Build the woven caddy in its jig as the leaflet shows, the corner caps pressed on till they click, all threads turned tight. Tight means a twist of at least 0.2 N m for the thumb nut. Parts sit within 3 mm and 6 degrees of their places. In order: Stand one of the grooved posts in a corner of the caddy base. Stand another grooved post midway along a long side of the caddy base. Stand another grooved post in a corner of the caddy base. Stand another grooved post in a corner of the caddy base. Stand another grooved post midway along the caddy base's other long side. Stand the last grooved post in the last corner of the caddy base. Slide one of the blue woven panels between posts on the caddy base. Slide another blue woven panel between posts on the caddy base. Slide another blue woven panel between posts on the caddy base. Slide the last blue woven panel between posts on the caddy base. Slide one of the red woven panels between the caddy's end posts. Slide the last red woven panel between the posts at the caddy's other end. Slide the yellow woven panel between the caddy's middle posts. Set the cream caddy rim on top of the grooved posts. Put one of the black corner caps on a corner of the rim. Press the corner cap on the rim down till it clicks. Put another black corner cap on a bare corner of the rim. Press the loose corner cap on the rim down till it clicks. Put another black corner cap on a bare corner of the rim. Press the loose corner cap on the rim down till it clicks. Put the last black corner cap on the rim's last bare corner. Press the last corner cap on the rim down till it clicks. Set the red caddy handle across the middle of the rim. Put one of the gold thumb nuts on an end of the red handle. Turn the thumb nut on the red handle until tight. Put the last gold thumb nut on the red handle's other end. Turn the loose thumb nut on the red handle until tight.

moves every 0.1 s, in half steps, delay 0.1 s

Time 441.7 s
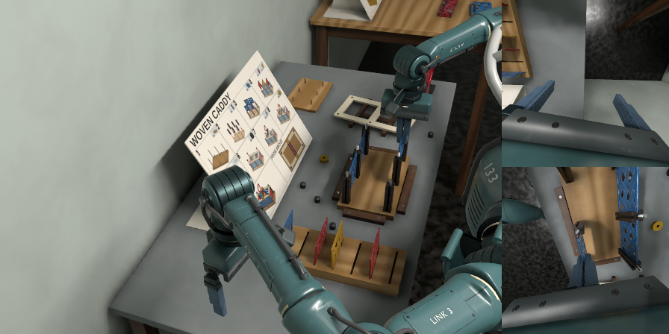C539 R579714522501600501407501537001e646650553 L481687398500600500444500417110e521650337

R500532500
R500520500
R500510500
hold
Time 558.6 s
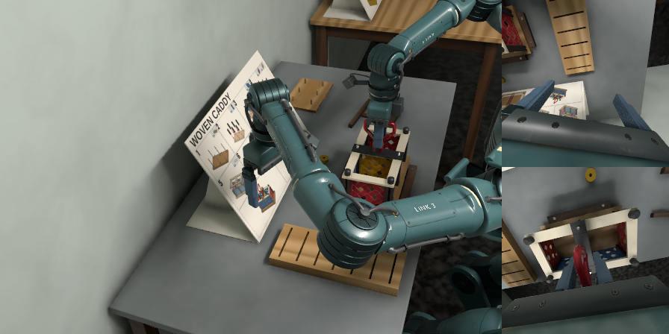C539 R563703514501600500538499592030e624636556 L498687459500600500430500429110e526650391

R496400505499494502512
R489416515498488504500
R479444528497480507500
R471470537495470511500
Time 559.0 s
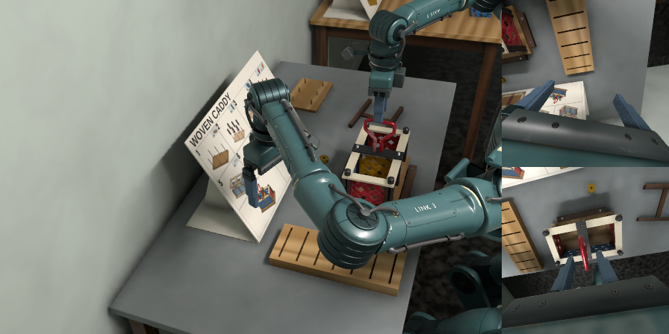C539 R561685516499600499533501594042e627630554 L498687459500600500430500429110e526650391

R466486544494464515500
R463492545494462515500
R466498544494464515500
R467504536494464515500
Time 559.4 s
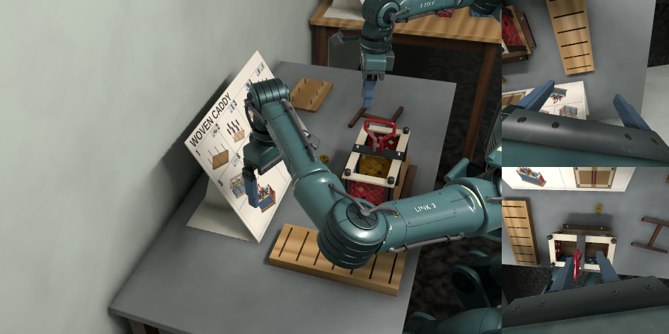C539 R554681525491599494508507599042e628633558 L498687459500600500430500429110e526650391

R469514532494462515500
R471522527494462515500
R473532521494462515500
R475540517493464517500
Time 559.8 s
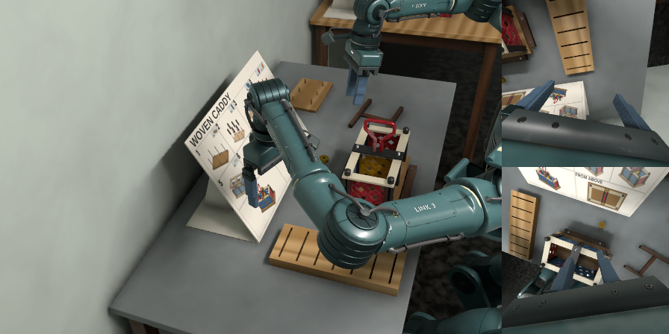C539 R548685531484598485480512597042e628640562 L498687459500600500430500429110e526650391

R477546514495464517500e501540518
R477550512494464515500e501540513
R479552508494462515500
R480554511494462515500
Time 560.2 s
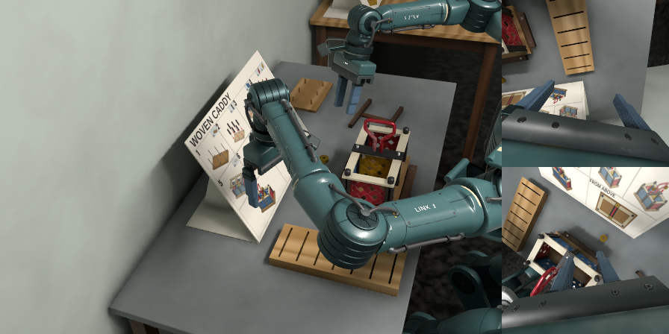C539 R543695534479595475454513588042e628649565 L498687459500600500430500429110e526650391

R480552511494462515500
R481552509494464515500
R479554508494464515500
R479554508495462515500
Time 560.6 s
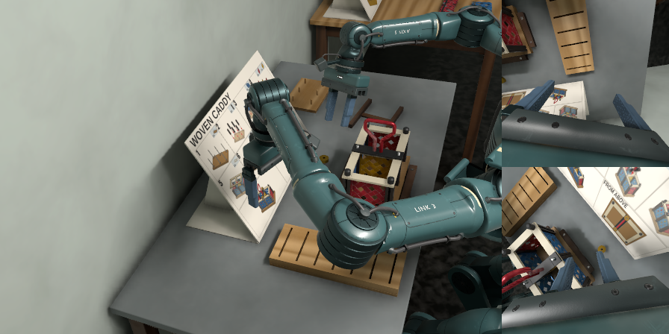C539 R539706536477591465432511572042e626659567 L498687459500600500430500429110e526651391

R479552508495462515500
R481552509494464515500
R483550510494466515500
R485546509494468513500
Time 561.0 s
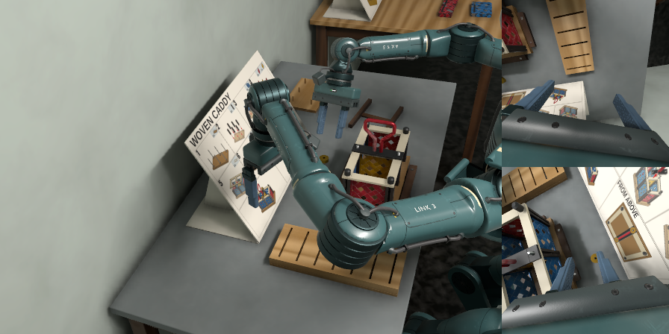C539 R535718538479586454413504548042e622671563 L498687459500600500430500429110e526651391

R489540506497474512500
R491536505499482508500
R494530504498490504500
R497524501
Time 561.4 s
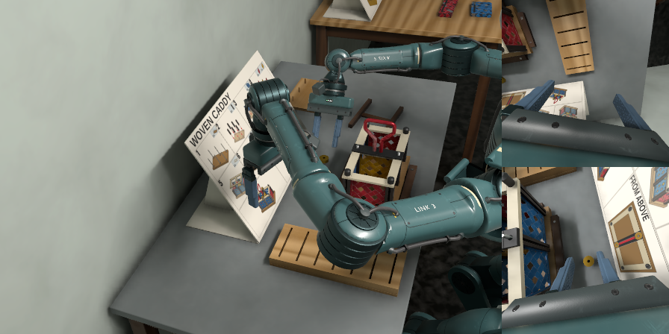C539 R533726539481584449406500535042e618677559 L498687459500600500430500429110e526651391

R498516499
hold
hold
hold
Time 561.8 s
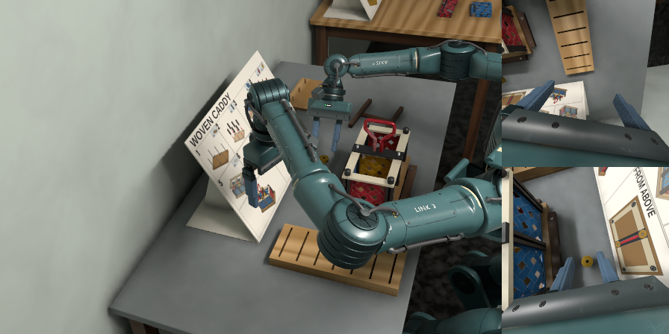C539 R533728539481584449406500535042e618678559 L498687459500600500430500429110e526651391

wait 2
R502504501500494500500
R502506501500486500500
R501508498500476500500
R500508496499472502500
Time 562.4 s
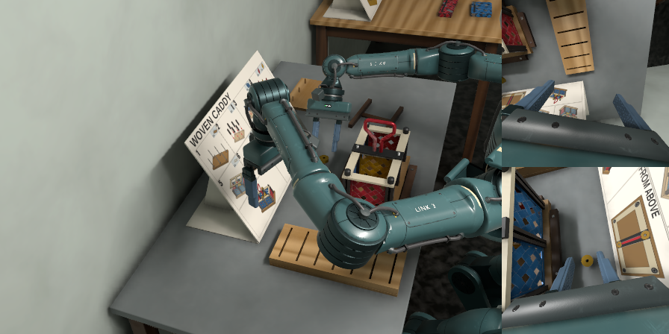C539 R533728539484584448404500529042e616678557 L498687459500600500430500429110e526651391

R502514496499476502500
R501522498500484500500
R502528501
R500530500502496501500
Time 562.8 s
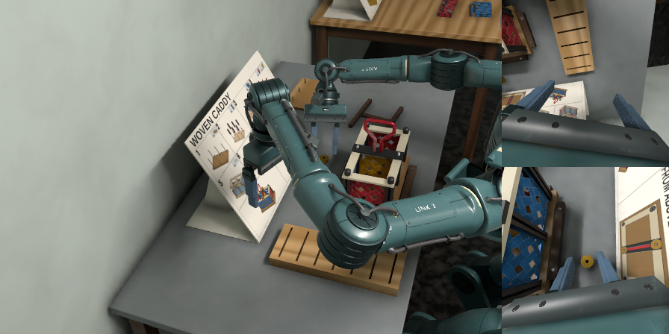C539 R533732539492583445401500514042e610678549 L498687459500600500430500429110e526651391

R499526502
R500518500500500500500
hold
R500504500
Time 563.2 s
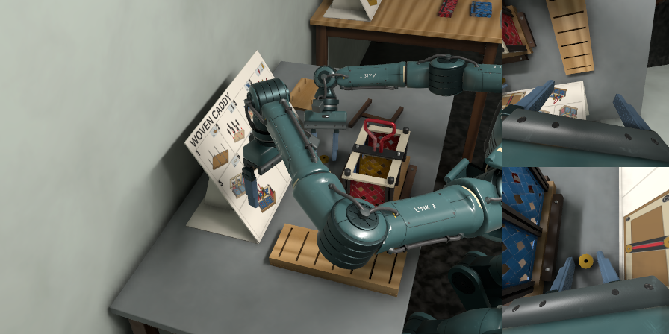C539 R533736539492584446401500513042e608681546 L498687459500600500430500429110e526651391

hold
R500500500500500500460
R500500500500500500460
R500500500500500500463
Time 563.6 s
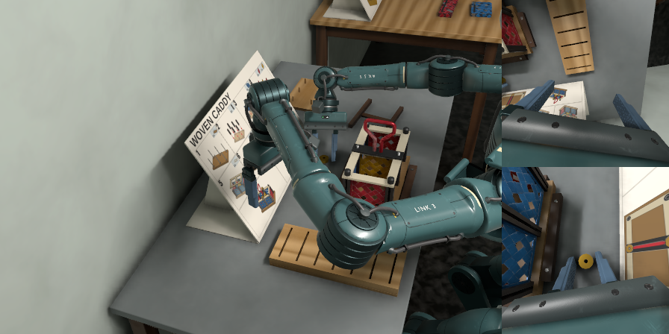C539 R533737539492584446401500513028e608681546 L498687459500600500430500429110e526651391

hold
hold
hold
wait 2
R500480500
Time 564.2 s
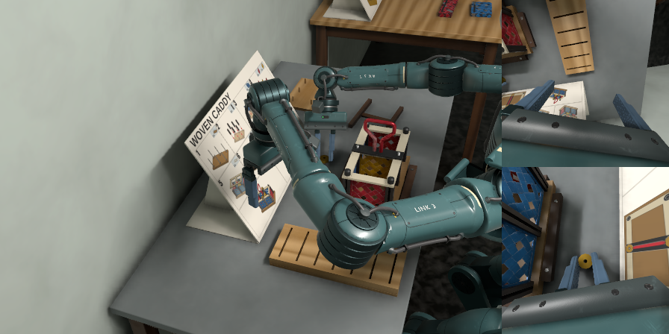C539 R533737539492584446401500513023e608681545 L498687459500600500430500429110e526651391

R502456501
R509426504500504500500
R523408503500508500500
R537400505500514500500
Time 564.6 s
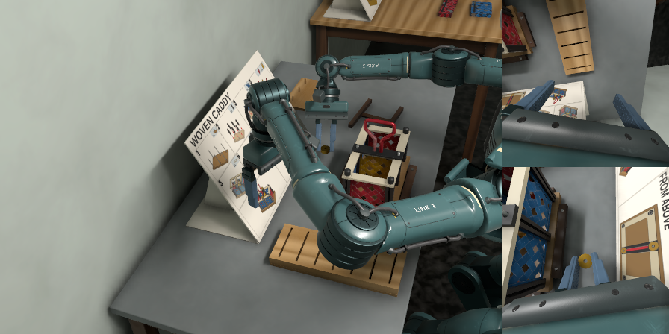C539 R534726539491584446401500515023e611677551 L497687459500600500430500429110e526651391

R545400507498516499500
R548402506498518499500
R548402506500518500500
R548402506500518500500e559448541
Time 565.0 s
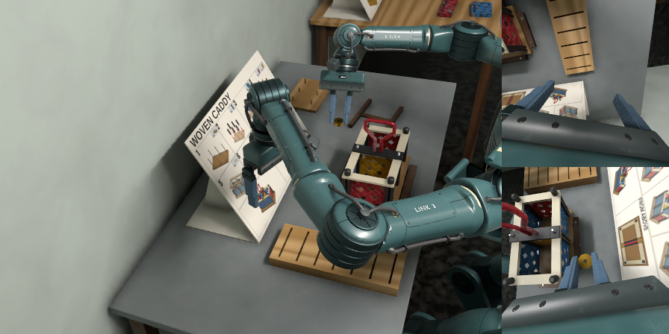C539 R544703541484584448404499529023e628667568 L498687459500600500430500429110e526651391

R550402506498518499500
R552406501499518497500
R556414492501520498500
R565436471500524500500
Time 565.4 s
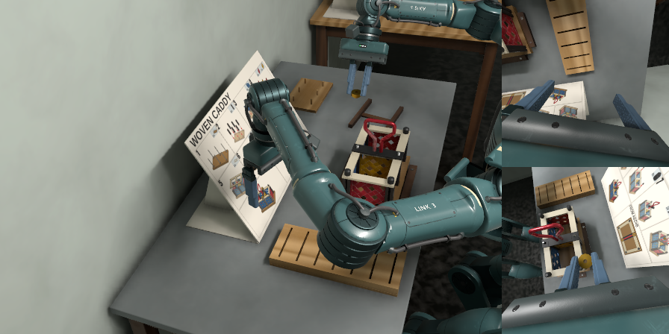C539 R554686541478584450408500540023e637659574 L498687459500600500430500429110e526650391

R568466453500528500500
R565506437498526499500
R556536426498522499500
R551556424499520497500e541502511
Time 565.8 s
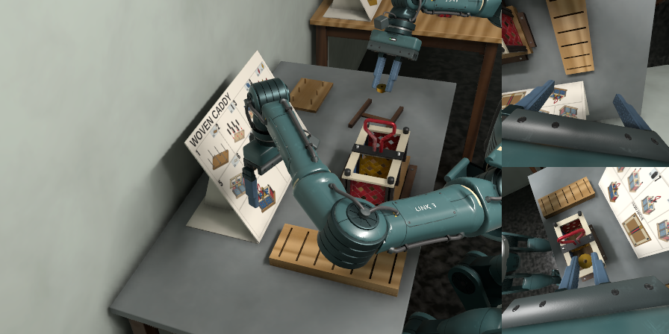C539 R567681531469584455418499557023e651655579 L498687459500600500430500429110e526650391

R546562424499518497500
R543562425500518500500
R540562428500518500500
R534556436500516500500
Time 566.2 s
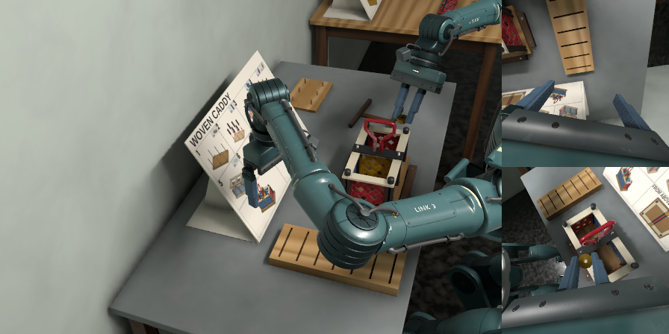C539 R577695513462584461427499569023e658655581 L498687459500600500430500429110e526650391

R524548449498512499500
R506538472498508499500
R491530492
R483520504
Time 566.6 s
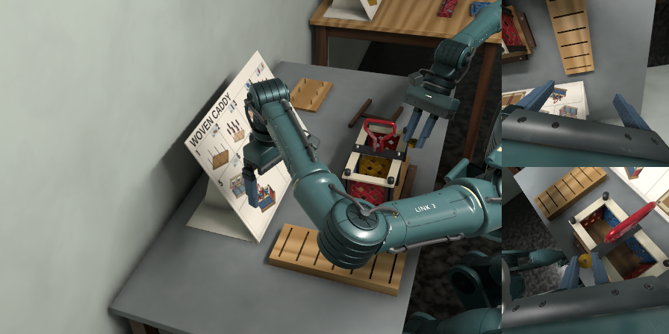C539 R579704507460584463432500573023e655657580 L498687459500600500430500429110e526650391

R487512505
R492504503
R497502501
hold
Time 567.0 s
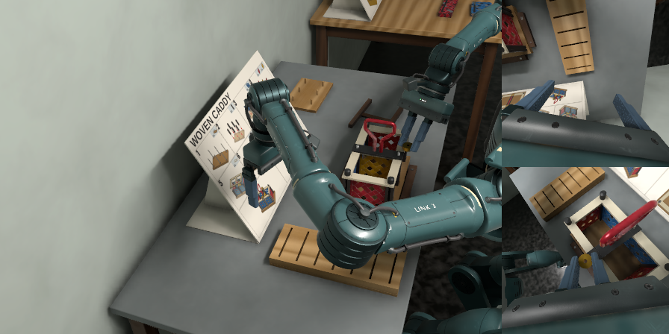C539 R577705507460584463432500573023e654658580 L498687459500600500430500429110e526650391

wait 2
R492500503503500499500
R484502506
R482502505503500499500
R485502504503500499500
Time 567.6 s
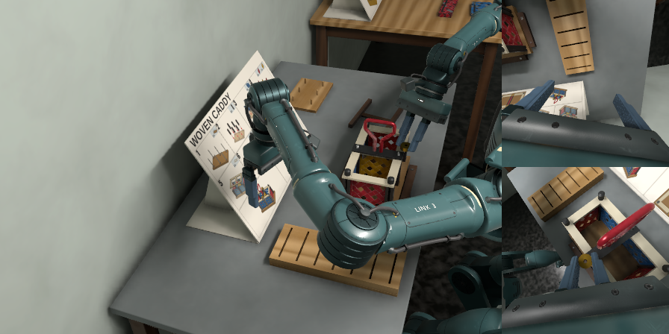C539 R575706508461585464432500573023e652658579 L498687459500600500430500429110e526650391

R488502503
R491502505503500499500
R497504503
R497504501
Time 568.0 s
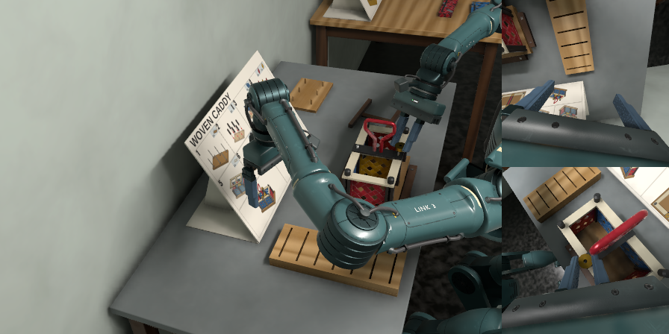C539 R573706509462585465432499573023e650658579 L498687459500600500430500429110e526650391

R500506500
R500506500
hold
R500504500
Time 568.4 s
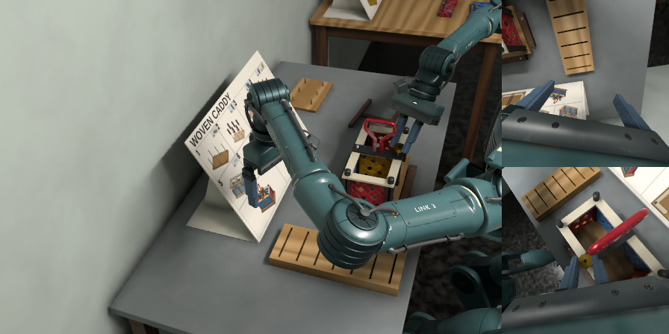C539 R573707509462586465432499573023e650658579 L498687459500600500430500429110e526650391

R500504500
R500504500
R500502500
hold
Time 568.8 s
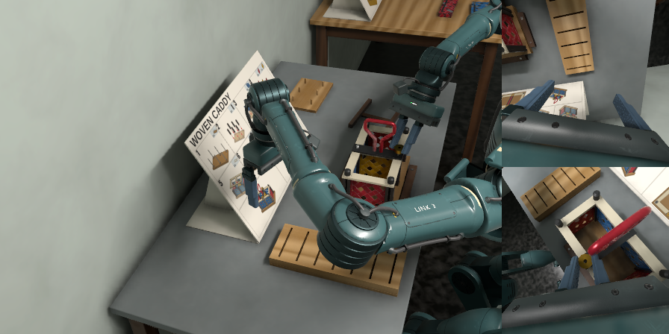C539 R573708509462585465432499573023e650659579 L498687459500600500430500429110e526650391

hold
R500502500
R500504500
hold
R500504500500502500509
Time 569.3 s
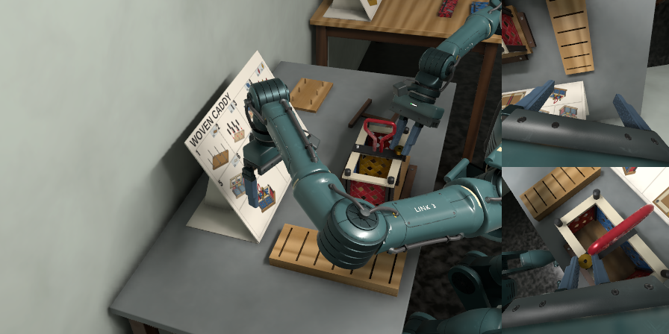C539 R573709509462585465431499573023e650659579 L498687459500600500430500429110e526650391

R499504502500512500500
R499504502500524500500
R499504502500544500500
R498504504501560498500e481468488
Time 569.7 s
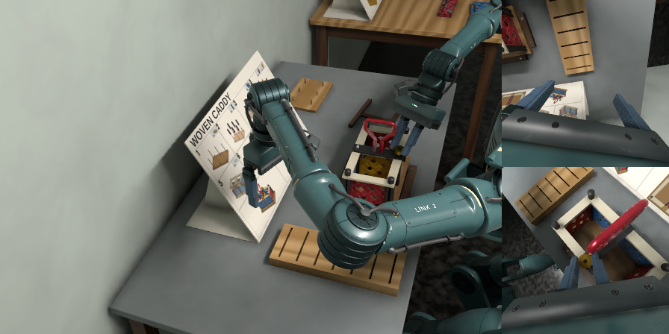C539 R573709509456585472445499583024e649657579 L498687459500600500430500429110e526650391

R498504504501570498500
R498504504501576498500
R500504504500580500500
R500504504498582499500
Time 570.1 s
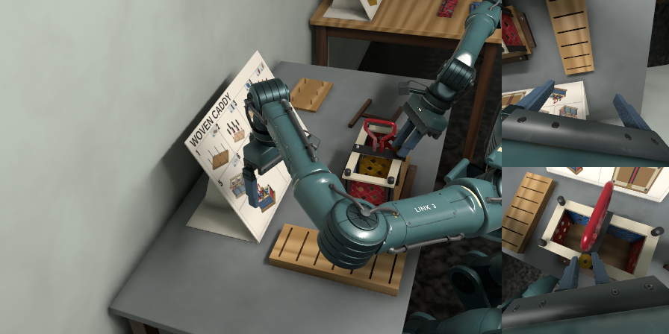C539 R573709509448585494486498599024e644652575 L498687459500600500430500429110e526651391

R500504504498582499500
R500504504500580500500e429478447
R500502504500580500500
R502502505500580500500
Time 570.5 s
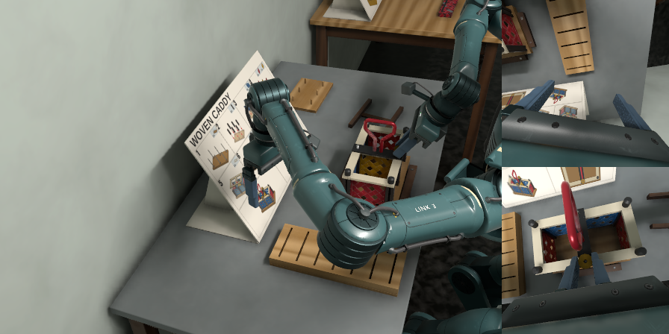C539 R573709510453585523542498591024e630648566 L498687459500600500430500429110e526650391

R502502505500580500500
R503502503500580500500
R503502503500580500500e459480445
R504502502500580500500e469460441
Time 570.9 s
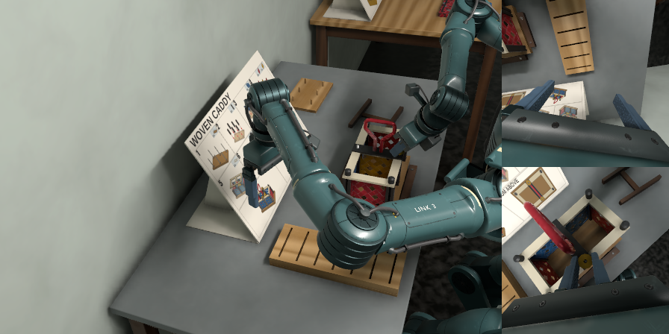C539 R573709511473585545584499554024e618647555 L498687459500600500430500429110e526650391

R504502502500576500500e478458445
R502502501500568500500e483468453
R503502499500550500500e489474465
R503502499500534500500
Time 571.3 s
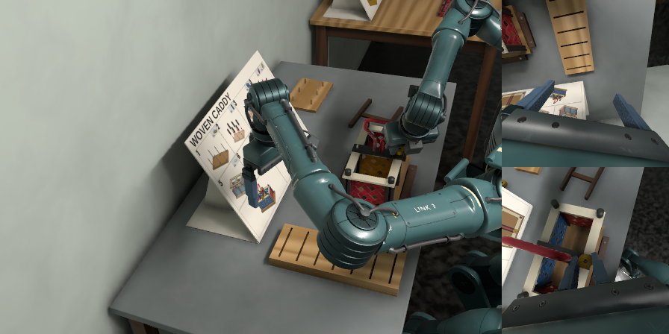C539 R574709511499585552600498505024e613639544 L498687459500600500430500429110e526650391

R500502500500518500500
hold
R500502500
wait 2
R502500501499498502510
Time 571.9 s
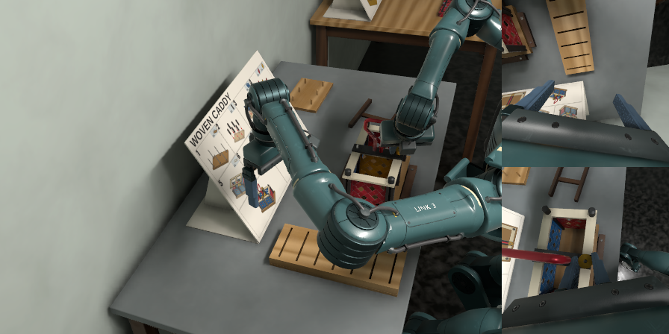C539 R574709511505585552600499493024e612638541 L498687459500600500430500429110e526650391

R502498501498494504509
R499498502499482502500
R497498501500466500500
R496500500500442500500
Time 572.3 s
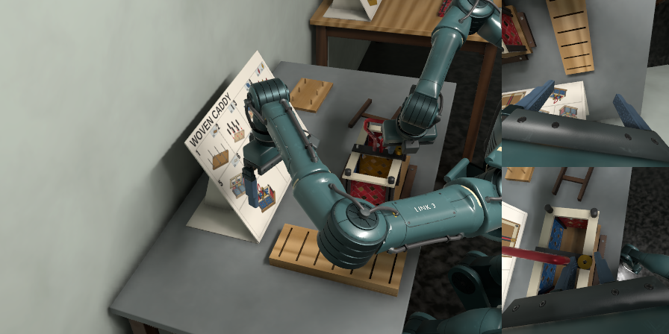C539 R574709511499585552600500502033e613637542 L498687459500600500430500429110e526650391

R496500500499420502500
R496500498500404500500e546486550
R496500498500396500500
R496500498500392500500
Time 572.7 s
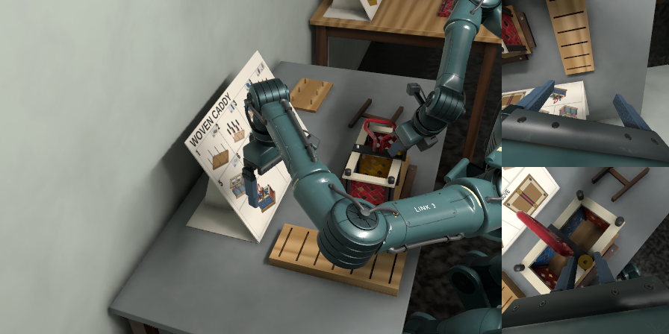C539 R573709511471585543582500557033e619635549 L498687459500600500430500429110e526650391

R497502497500392500500e577514579
R498502495500392500500
R499500493500392500500e587526571
R498500495500400500500e578516551
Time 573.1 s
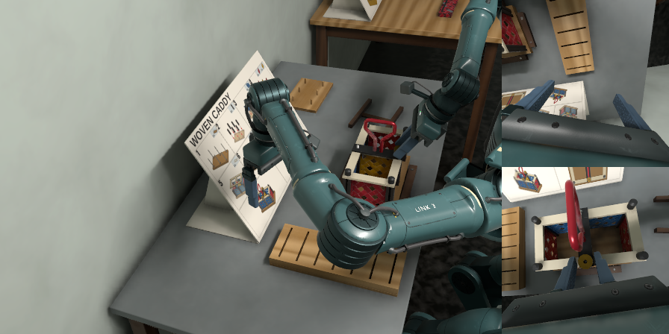C539 R573709510449586510519500598033e634638565 L498687459500600500430500429110e526650391

R500500496500410500500
R500500496499416502500e547522527
R502500496499420502500
R502498496501424503500e516550522
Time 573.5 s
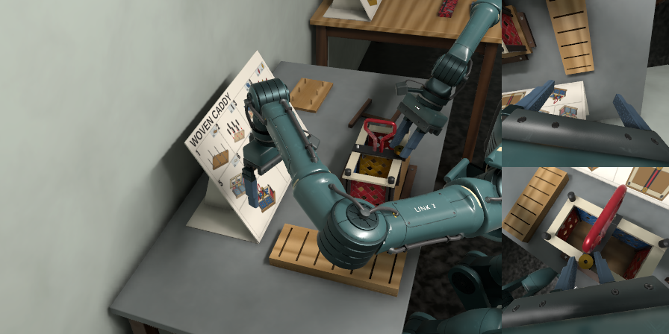C539 R573709509455586474451501587033e649644575 L498687459500600500430500429110e526650391

R502498496502438501500
R501502498500456500500
R500500500500490500500
R499500502500522500490
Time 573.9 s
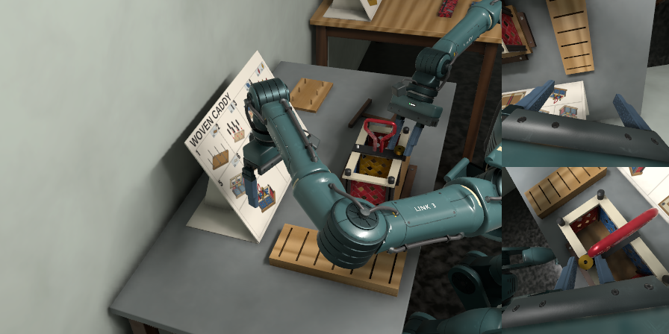C539 R573709509465585462427501569033e650651577 L498687459500600500430500429110e526650391

R499500502502550501500
R499502502500566500500
R498500504500578500500e475462476
R498500504501584498500
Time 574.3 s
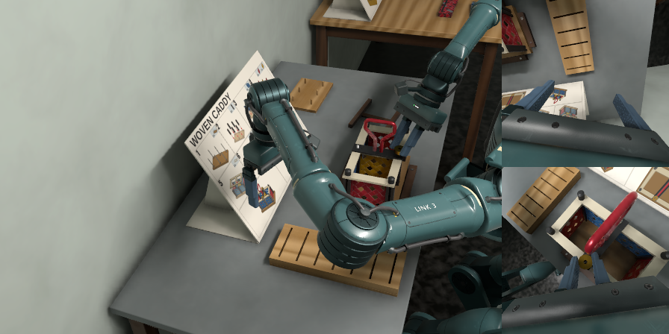C539 R573709509453585477456500590024e649645575 L498687459500600500430500429110e526650391

R500500504499588497500
R500500504498596499500
R500500504498606499500
R502500505498610499500
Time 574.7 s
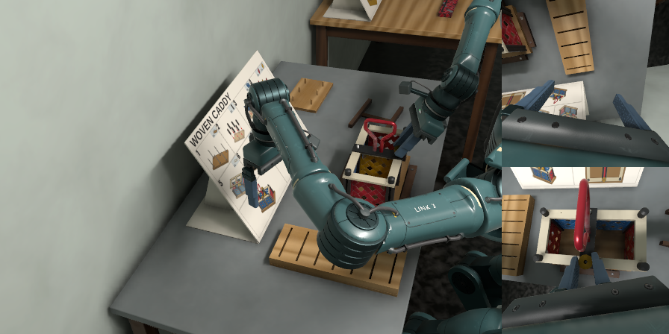C539 R573709510449586511520499598024e638639568 L498687459500600500430500429110e526650391

R502500505500610500500e420482424
R505500504499610502500
R505500504499608502500
R506500502498602499500
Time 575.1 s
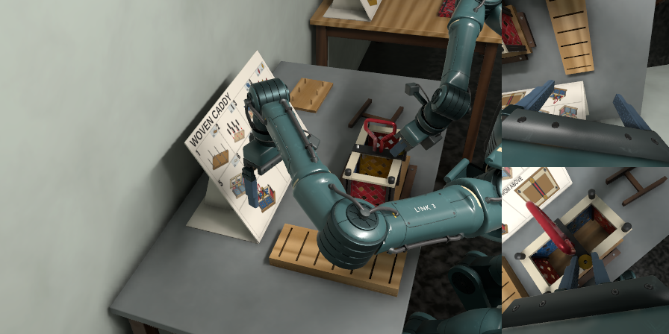C539 R573709511471585544583500555024e621635552 L498687459500600500430500429110e526650391

R504500500500590500500
R504500500499568502500
R503500499499544502500
R502500501500522500500
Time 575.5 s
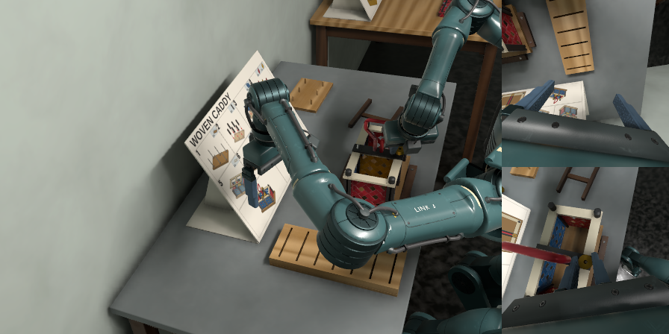C539 R574709511501586552600500498024e613638543 L498687459500600500430500429110e526650391

hold
R500500500
hold
R500500500499496502500
R500500500499484502500
